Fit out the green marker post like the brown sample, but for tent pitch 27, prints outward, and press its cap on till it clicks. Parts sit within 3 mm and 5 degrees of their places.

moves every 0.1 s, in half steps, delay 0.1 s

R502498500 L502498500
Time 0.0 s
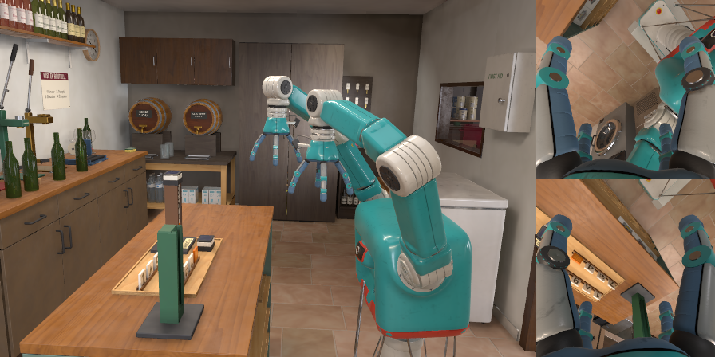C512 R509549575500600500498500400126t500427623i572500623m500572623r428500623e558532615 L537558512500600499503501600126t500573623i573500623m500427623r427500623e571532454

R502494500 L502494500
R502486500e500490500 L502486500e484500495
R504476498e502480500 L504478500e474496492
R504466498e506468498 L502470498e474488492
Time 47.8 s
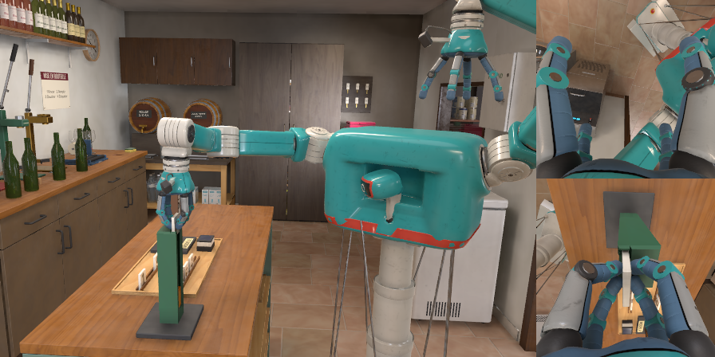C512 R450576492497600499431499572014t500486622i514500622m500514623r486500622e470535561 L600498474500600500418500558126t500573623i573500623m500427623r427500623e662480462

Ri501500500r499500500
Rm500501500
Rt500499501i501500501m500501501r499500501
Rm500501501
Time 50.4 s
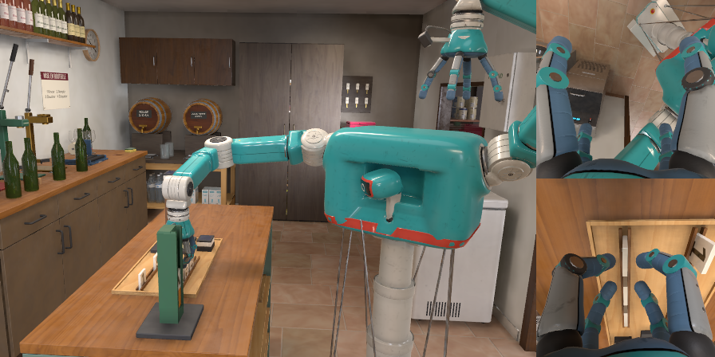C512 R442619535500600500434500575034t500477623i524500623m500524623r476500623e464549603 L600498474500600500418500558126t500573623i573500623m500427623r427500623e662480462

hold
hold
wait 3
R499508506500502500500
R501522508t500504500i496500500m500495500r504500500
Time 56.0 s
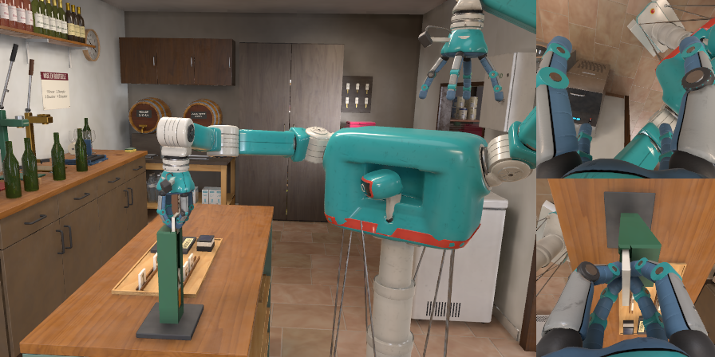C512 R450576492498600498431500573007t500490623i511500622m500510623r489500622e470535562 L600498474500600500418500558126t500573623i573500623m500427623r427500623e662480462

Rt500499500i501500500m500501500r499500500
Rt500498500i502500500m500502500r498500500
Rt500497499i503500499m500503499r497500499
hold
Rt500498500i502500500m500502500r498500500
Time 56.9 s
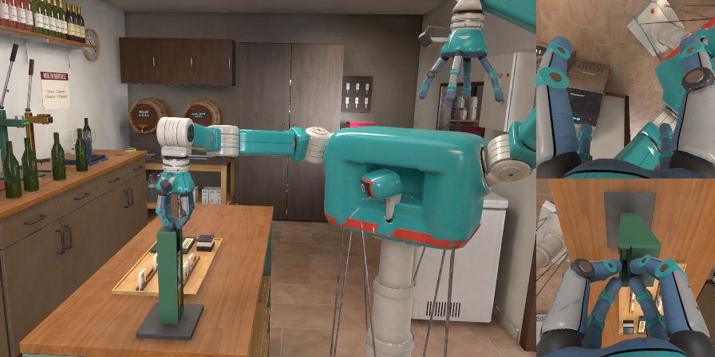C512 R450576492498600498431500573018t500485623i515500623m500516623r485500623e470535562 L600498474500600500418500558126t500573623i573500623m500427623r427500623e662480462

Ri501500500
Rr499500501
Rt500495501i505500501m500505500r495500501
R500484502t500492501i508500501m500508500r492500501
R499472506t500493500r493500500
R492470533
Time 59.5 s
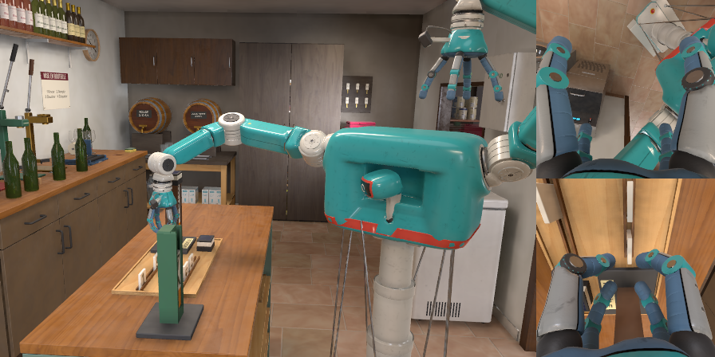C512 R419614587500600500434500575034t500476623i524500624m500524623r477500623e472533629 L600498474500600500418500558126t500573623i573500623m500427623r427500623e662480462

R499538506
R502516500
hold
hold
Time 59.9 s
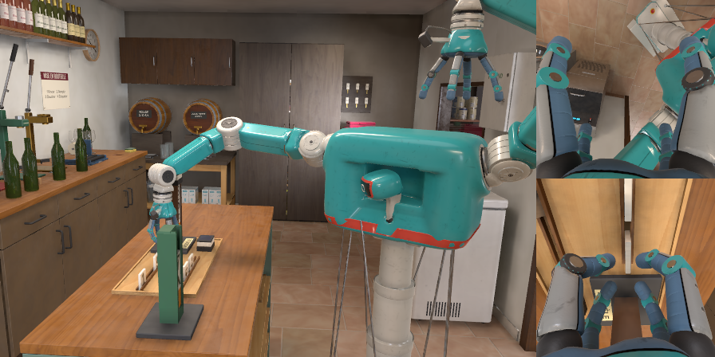C512 R419620588499600500434500575034t500476623i524500624m500524623r477500623e471536629 L600498474500600500418500558126t500573623i573500623m500427623r427500623e662480462

R500498500
R500500500
R498510498
R497522496t500504500i495500499m500496500r504500500
R497536496500498498500i494500499m500495500r505500500
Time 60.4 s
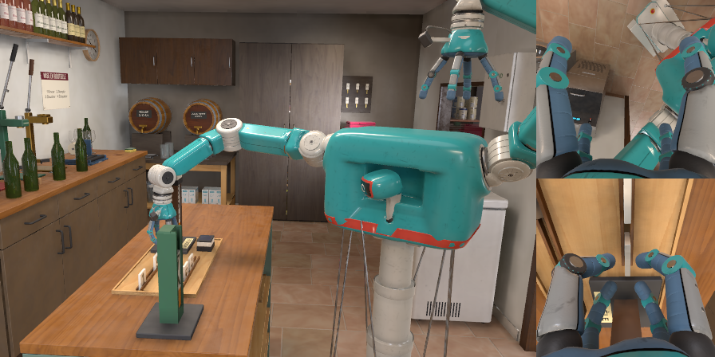C512 R418622587499600500434500575033t500477623i523500624m500523623r477500623e470538628 L600498474500600500418500558126t500573623i573500623m500427623r427500623e662480462

R496544498t500505500i494500500m500495500r505500500
R498540500t500505500i495500500m500495500r505500500
R500530500t500505500i495500500m500495500r505500500
R502514500t500505500i495500500m500494500r505500500
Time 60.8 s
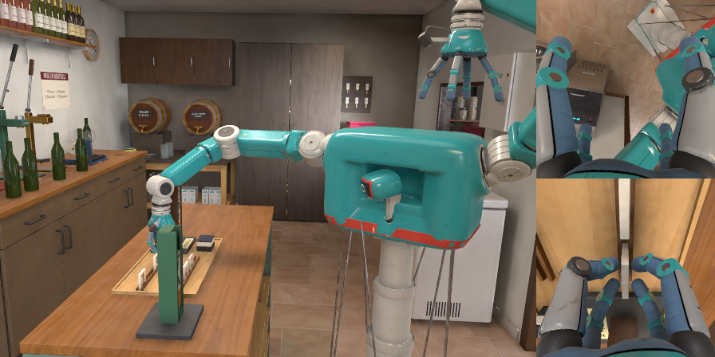C512 R418631586501600500434500575021t500484623i516500623m500517623r483500623e469544625 L600498474500600500418500558126t500573623i573500623m500427623r427500623e662480462

R500502500t500505500i495500500m500494500r506500500
Rt500505500i495500500m500494500r506500500
Rt500503500i494500499m500494499r506500499
Rt500502498i495500497m500495497r505500497
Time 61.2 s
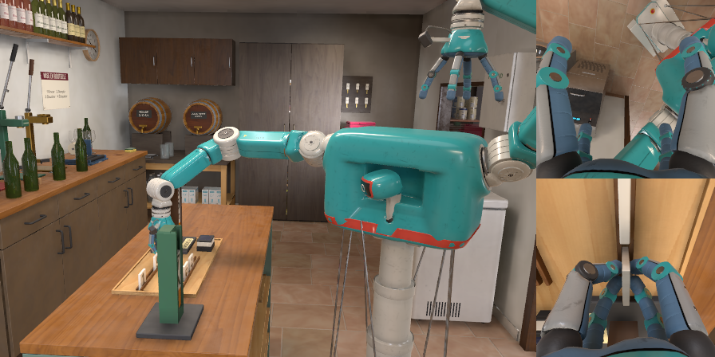C512 R418631586500600500434500575012t500488624i512500624m500513624r488500624e469544625 L600498474500600500418500558126t500573623i573500623m500427623r427500623e662480462

Rt500507496i488500493m500488493r512500493
Rt500513492i482500488m500482488r518500488
Ri481500488m500481488r519500488
Ri482500489m500482489
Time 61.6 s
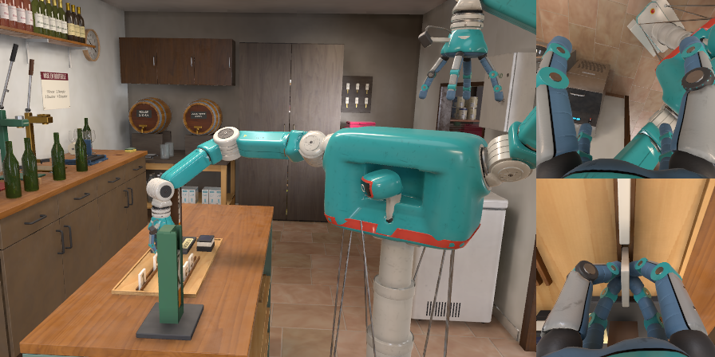C512 R418632586500600500434500575008t500489622i510500622m500511622r489500622e469544625 L600498474500600500418500558126t500573623i573500623m500427623r427500623e662480462

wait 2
R502486500
R502468500
R500442498
R502420496
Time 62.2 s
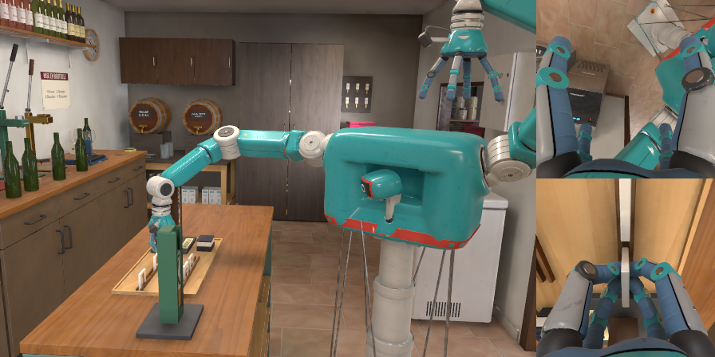C512 R418627586500600500434500575008t500489622i510500622m500511622r489500622e470541626 L600498474500600500418500558126t500573623i573500623m500427623r427500623e662480462

R508406483
R515402466
R519414444
R526428427
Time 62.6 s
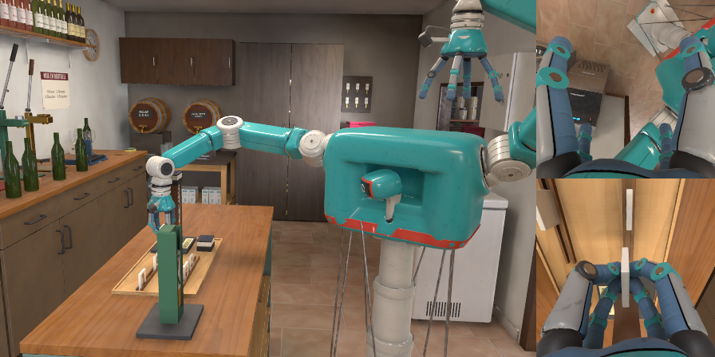C512 R420608581500600500434500575008t500489622i510500622m500511622r489500622e471533627 L600498474500600500418500558126t500573623i573500623m500427623r427500623e662480462

R529438415e488492468
R530442411e485496460
R532446411e482508453
R534448412
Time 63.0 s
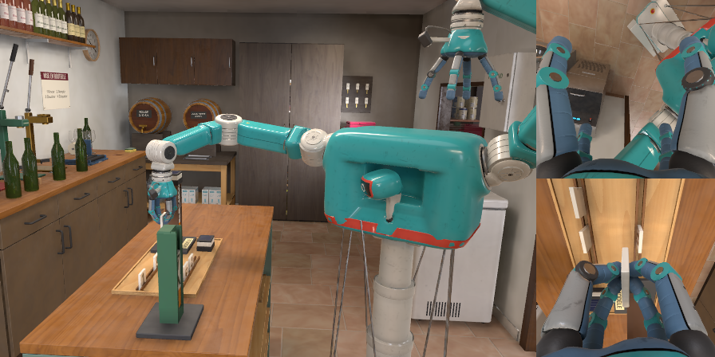C512 R426595562500600500433500575008t500489622i510500622m500511622r489500622e468532619 L600498474500600500418500558126t500573623i573500623m500427623r427500623e662480462

R532446409
R532446409
R532446411
R532444411
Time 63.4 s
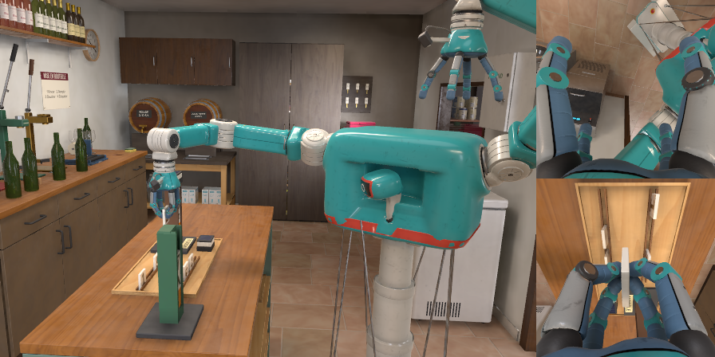C512 R432584543500600500433500575008t500489622i510500622m500511622r489500622e464534606 L600498474500600500418500558126t500573623i573500623m500427623r427500623e662480462

R532444411
R532446411
R532448411
R532450409498502502500
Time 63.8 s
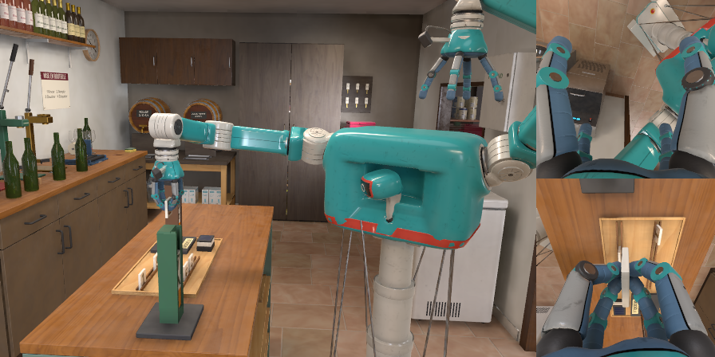C512 R439573523501600500433500575008t500489622i510500622m500511622r489500622e464533587 L600498474500600500418500558126t500573623i573500623m500427623r427500623e662480462

R532460405
R535470404
R534484408t500512493i483499490m500483490r518499489e529484405
R531494419
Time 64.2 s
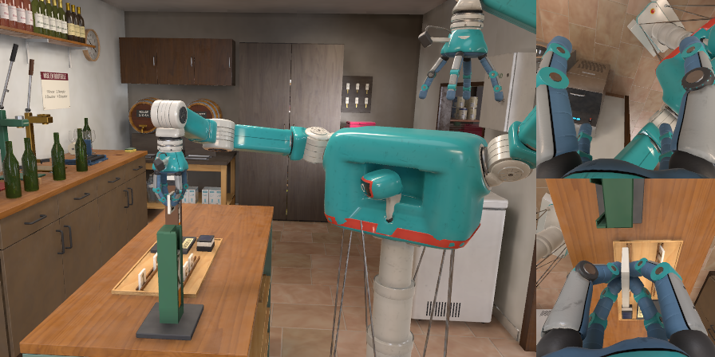C512 R446565503500600500434500575008t500489622i510500622m500511622r489500622e468530567 L600498474500600500418500558126t500573623i573500623m500427623r427500623e662480462

R522498442
R513498465
R506498485
Ri483499490r518499489
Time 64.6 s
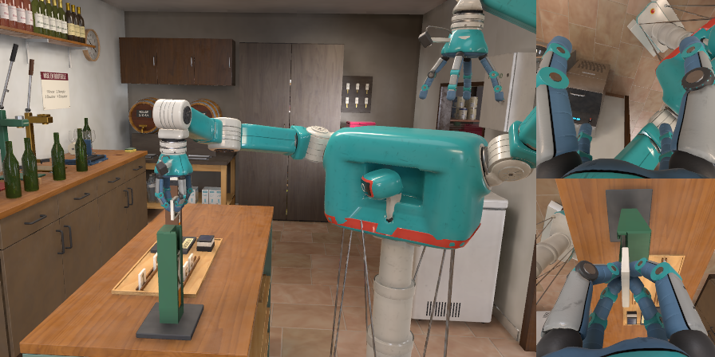C512 R450566491500600500434500575008t500489622i510500622m500511622r489500622e473529558 L600498474500600500418500558126t500573623i573500623m500427623r427500623e663479462

Ri483499490r518499489
Ri483499490r518499489
Ri483499490r518499489
Ri483499490r518499489
R502502502500498500500i483499490r518499489
R501508504i483499490r518499489
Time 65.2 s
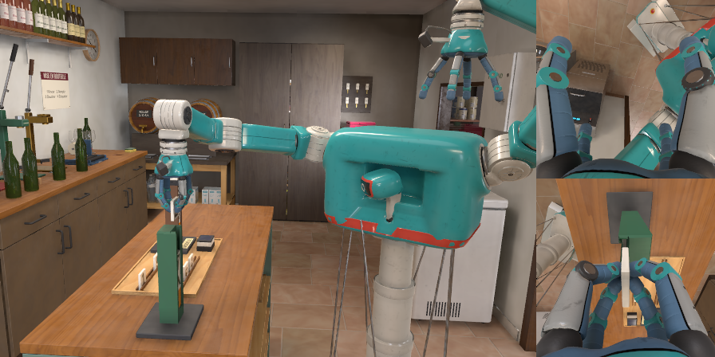C512 R450566491500600500434500575008t500489622i510500622m500511622r489500622e472530558 L600498474500600500418500558126t500573623i573500623m500427623r427500623e663479462

R501516504498498502500i483499490r518499489
R501524504496498501500i483498490r518498489
R501526504i483498490r518498489
R501524504i483498490r518498489
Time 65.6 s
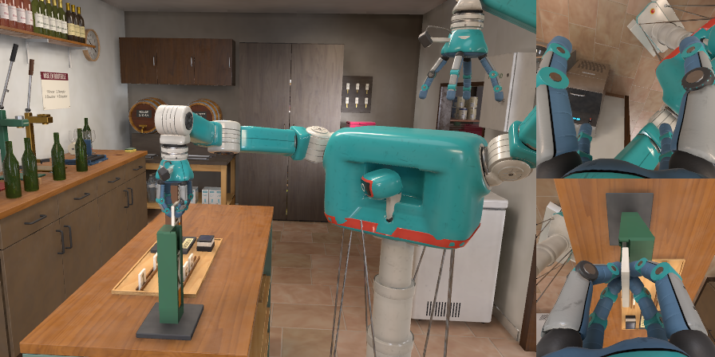C512 R450570491499600498433501574008t500489622i510500622m500511622r489500622e471533561 L600498474500600500418500558126t500573623i573500623m500427623r427500623e663480462

R502522502i483498490r518498489
R502518502i483498490r518498489
R502510502i483498490r518498489
R500502502i483498490r518498489
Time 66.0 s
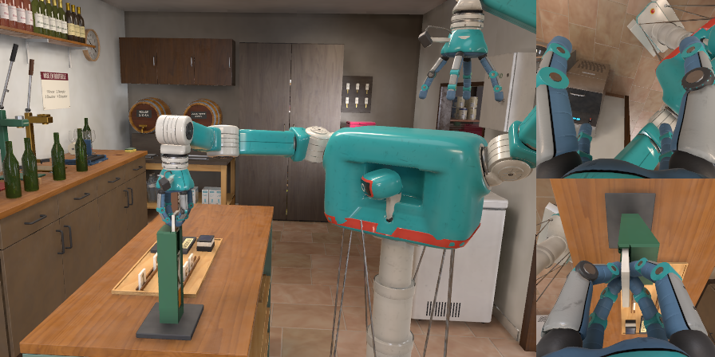C512 R450575492499600498433501574008t500489622i510500622m500511622r489500622e470535561 L600498474500600500418500558126t500573623i573500623m500427623r427500623e663479462

Ri483498490r518498489
Ri483498490r518498489
Ri483498490r518498489
Rt500506496i491499495m500491495r509499495
Rt500499500i499500500m500499500r501500500
Rt500499500i501500500m500501500r499500500
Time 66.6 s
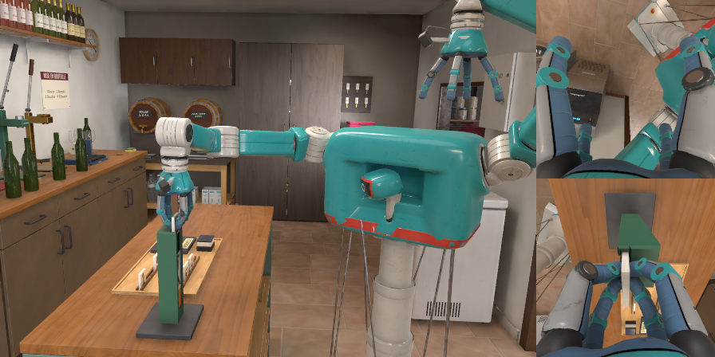C512 R450576492499600498433501574010t500488622i511500623m500511623r489500623e470535561 L600498474500600500418500558126t500573623i573500623m500427623r427500623e663479462

Rt500498500i503500500m500502500r498500500
Rt500498499m500502499r498500499
R502498502t500498500
Rm500501500
Rm500501500r499500500
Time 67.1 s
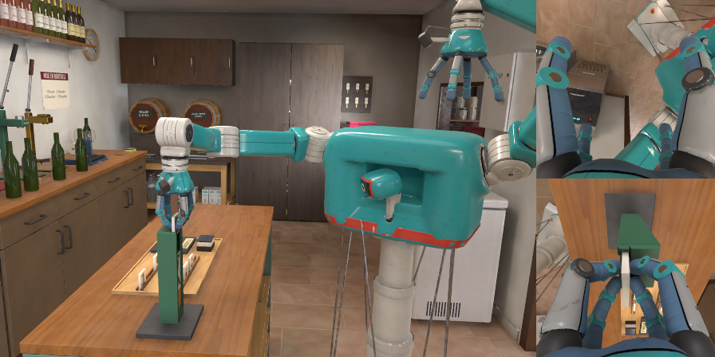C512 R450576492499600498433501574015t500485622i514500623m500514622r486500622e470535561 L600498474500600500418500558126t500573623i573500623m500427623r427500623e663479462

Rt500501500
Rt500501500
Rt500499500i502500500m500501500r499500500
hold
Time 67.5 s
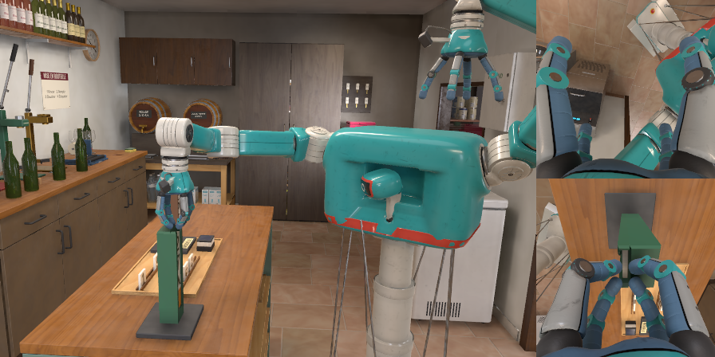C512 R450576492499600498433501574017t500485622i515500623m500515622r485500622e470535561 L600498474500600500418500558126t500573623i573500623m500427623r427500623e663479462

Rt500498501m500502501r498500501
R502490502500498502500t500491501i509500501m500509501r491500501
R502478502500496502500t500483501i517500501m500518501r482500501
R502470518500494500500t500476500i524500500m500524500r476500500
R502472549500488498500t500477500i524500500m500524500r476500500
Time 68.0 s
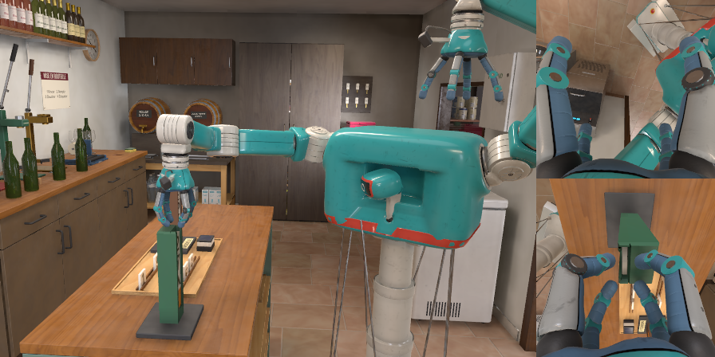C512 R450572493499600498431501572048t500468624i529500624m500530624r470500624e470534563 L600498474500600500418500558126t500573623i573500623m500427623r427500623e663479462

R500484581500484500500
R499498603500482500500i510500500e468498603
R500514611500482500500e475502616
R502524609502482498500e485500613
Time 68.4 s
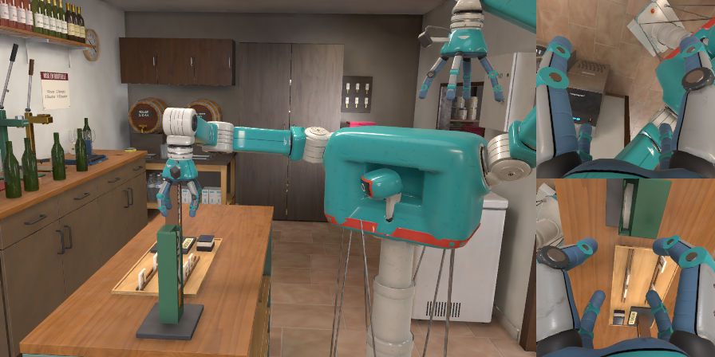C512 R450572513499600498422500563078t500454623i546500623m500546623r454500623e464534584 L600498474500600500418500558126t500573623i573500623m500427623r427500623e663479462

R500530605502482498500e494498606
R500534605502482498500e502500607
R500536605500482500500e510492606
R500538605500482500500
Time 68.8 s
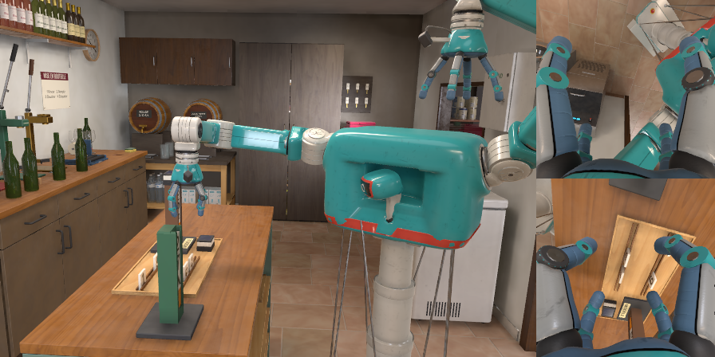C512 R450580535499600498414500552079t500454623i547500623m500546623r454500623e465533607 L600498474500600500418500558126t500573623i573500623m500427623r427500623e662480462

R500536605502482498500
R499536603502482498500
R499536603500484500500
R500538605500484500500
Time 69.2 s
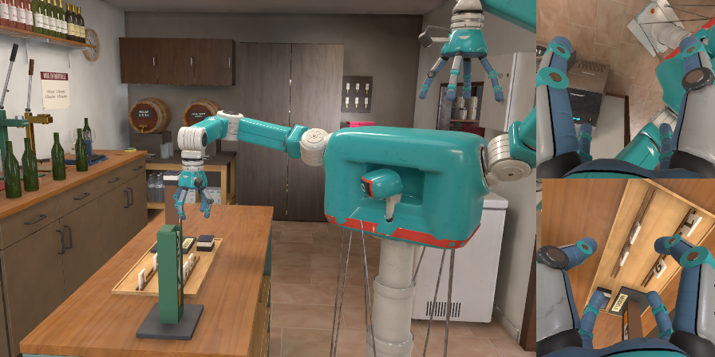C512 R450588557499600499408500540079t500454623i547500623m500546623r454500623e472525627 L600498474500600500418500558126t500573623i573500623m500427623r427500623e662480462

R500536605500482500500
R500536605502482500500
R500536605502482500500
R499538603500482498500
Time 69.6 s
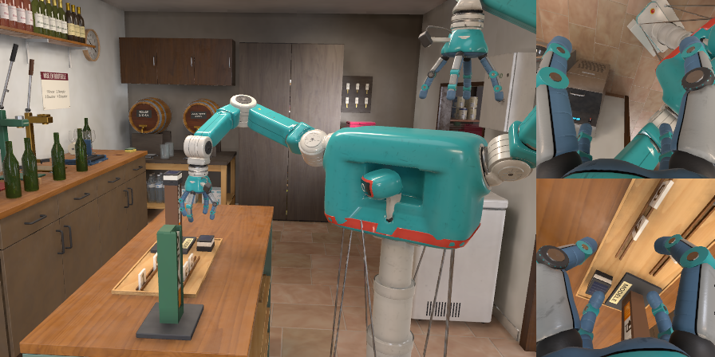C512 R450597580499600499404499528079t500454623i547500623m500546623r454500623e483513638 L600498474500600500418500558126t500573623i573500623m500427623r427500623e662480462

R499538603500482498500
R500538605500482500500
R500538605502482500500
R499538603502482500500e521488513
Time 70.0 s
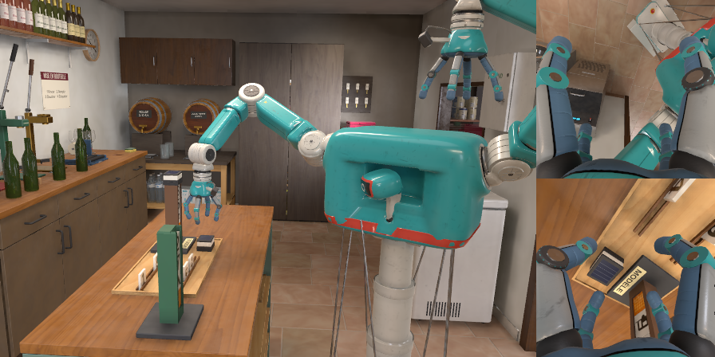C512 R450605602500600500401500515079t500454623i547500623m500546623r454500623e490505641 L600498474500600500418500558126t500573623i573500623m500427623r427500623e662480462

R499548587500484500500
R498564558500490500500
R500566532502494500500
R500548512
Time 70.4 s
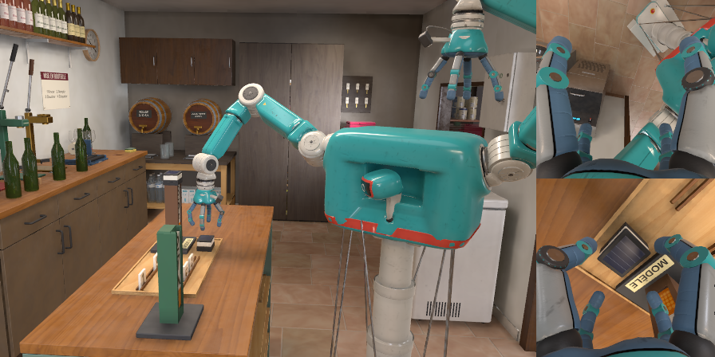C512 R449618616500600500400500507079t500454623i547500623m500546623r454500623e488509642 L600498474500600500418500558126t500573623i573500623m500427623r427500623e662480462

R502526502
hold
hold
R500498500
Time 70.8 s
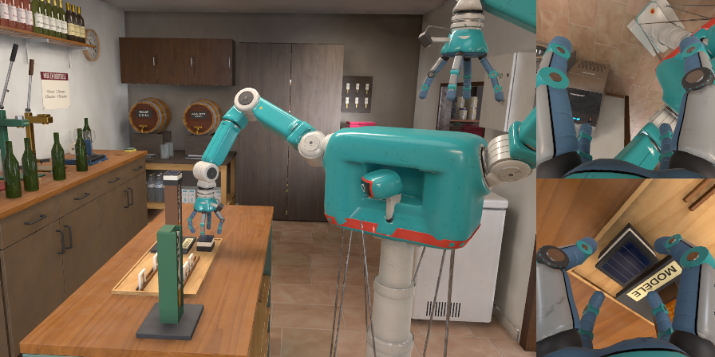C512 R450622616499600500400499506079t500454623i547500623m500546623r454500623e487511641 L600498474500600500418500558126t500573623i573500623m500427623r427500623e662480462

hold
R500502500
R500510500
R498520502
R498526502498500498500
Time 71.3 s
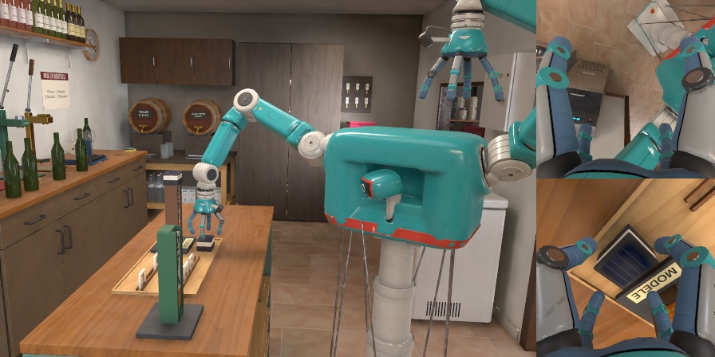C512 R449624616500600500400500506079t500454623i547500623m500546623r454500623e485512641 L600498474500600500418500558126t500573623i573500623m500427623r427500623e662480462

R498528500t500505500i495500500m500495500r505500500
R500526500
R502522502t500505500m500495500r505500500
R500518502t500505500i495500500m500495500r505500500
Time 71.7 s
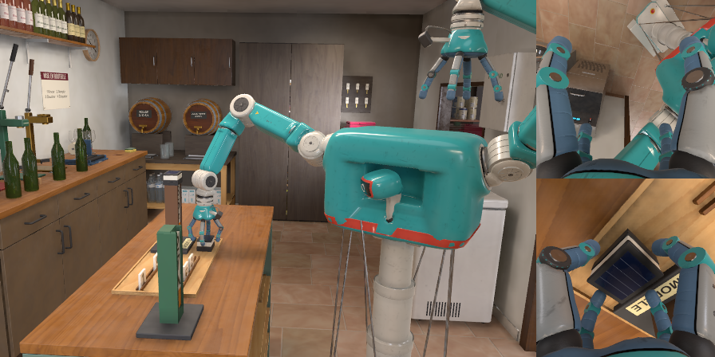C512 R449630616501600499400501506070t500458624i543500623m500542623r458500623e483517640 L600498474500600500418500558126t500573623i573500623m500427623r427500623e662480462

R500512500t500505500i495500500m500495500r505500500
Rt500505500i495500500m500495500r505500500
Rt500506500i495500500m500495500r505500500
Rt500506500i494500500m500495500r505500500
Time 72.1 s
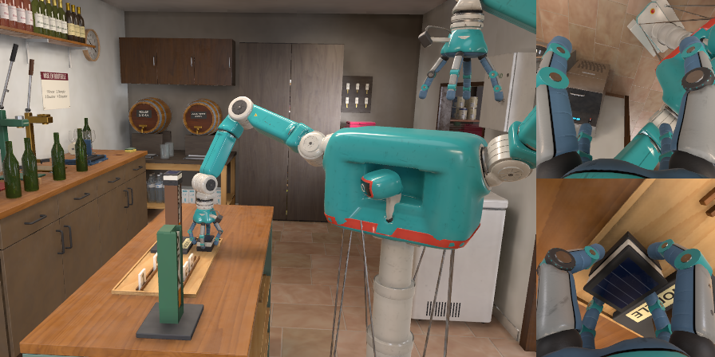C512 R449632616500600499400500506059t500464624i537500624m500537623r463500623e482518640 L600498474500600500418500558126t500573623i573500623m500427623r427500623e662480462

Rt500506500i494500500m500494500r506500500
Rt500506500i499500500m500494500r501500500
Rt500501499i500500499m500494499
Rm500494500
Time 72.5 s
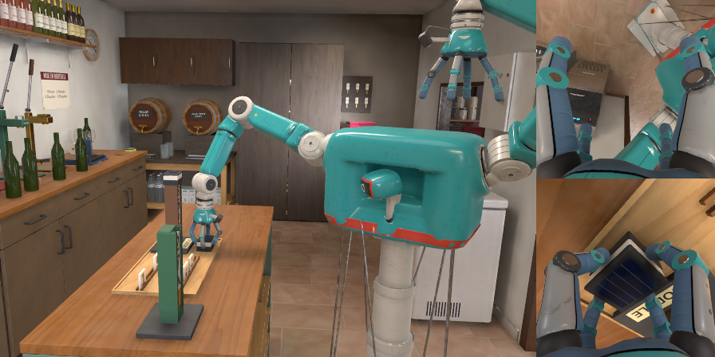C512 R449632616500600499400500506049t500469624i537500624m500531623r464500624e482518640 L600498474500600500418500558126t500573623i573500623m500427623r427500623e662480462

Rt500509497i489500497m500491497r511500497
R500492500t500523491i469500488m500473487r531500487
R500478500t500534482i455500475m500459473r545500474
R500454498t500536479i452500470m500456468r548500469
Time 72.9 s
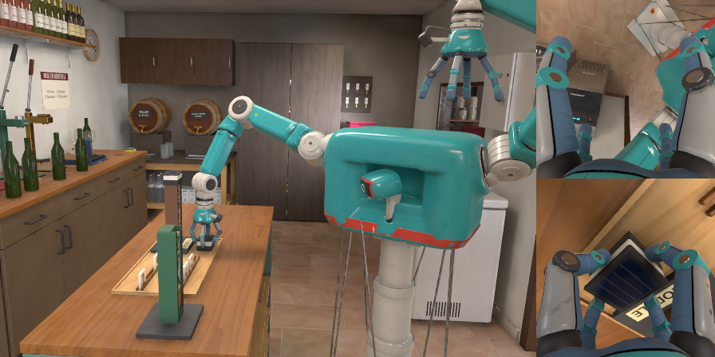C512 R449631616501600499400501506044t500471623i534500623m500528623r466500623e483517640 L600498474500600500418500558126t500573623i573500623m500427623r427500623e662480462

R501428490i453500470
R500416468
R500418439m500458469
R499430417
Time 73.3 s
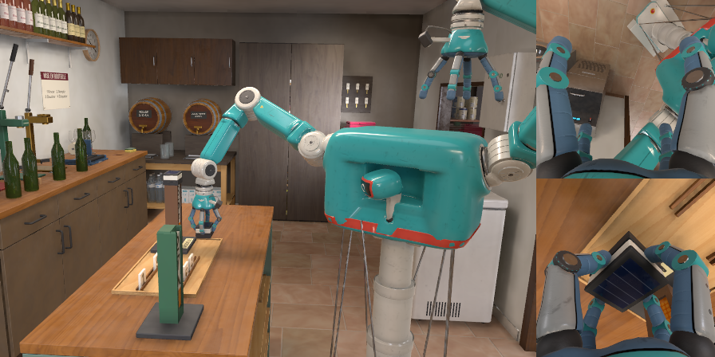C512 R449615609500600499400500506042t500471623i534500623m500527622r466500623e488509641 L600498474500600500418500558126t500573623i573500623m500427623r427500623e662480462

R498440407
R499446401
R499446399
R499446399
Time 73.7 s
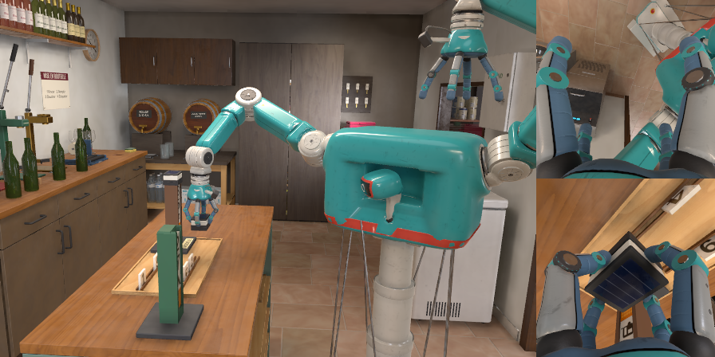C512 R449603588500600500400501506042t500471623i534500623m500527622r466500623e484512639 L600498474500600500418500558126t500573623i573500623m500427623r427500623e662480462

R497446401
R499448401
R499446401
R499446401
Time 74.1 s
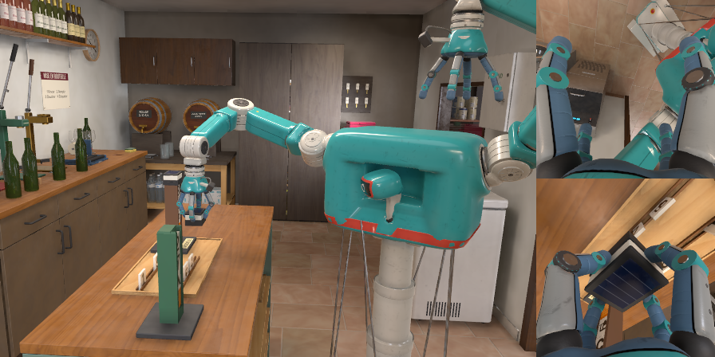C512 R448592566501600500400501506042t500471623i534500623m500527622r466500623e475522632 L600498474500600500418500558126t500573623i573500623m500427623r427500623e662480462

R499446401e457542430
R499446401e460534418
R499446399e465528409
R499446401i453499470r547499469
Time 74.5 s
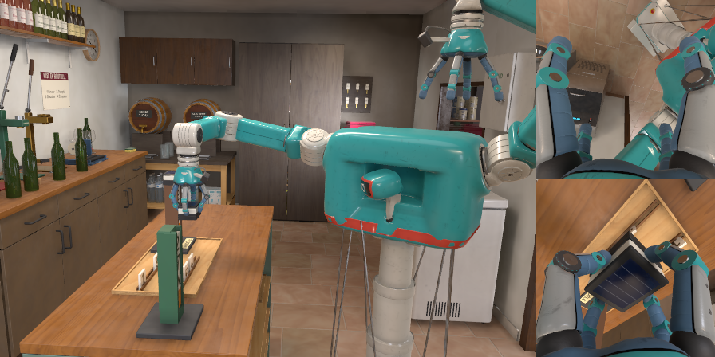C512 R447580545501600500400501506042t500471623i534500623m500527622r466500623e467530615 L600498474500600500418500558126t500573623i573500623m500427623r427500623e662480462

R501446401i453499470r547499470
R501450399500500502500i453499470r547499470
R499456397i453499470r547499470
R500468395i453498470r547498470
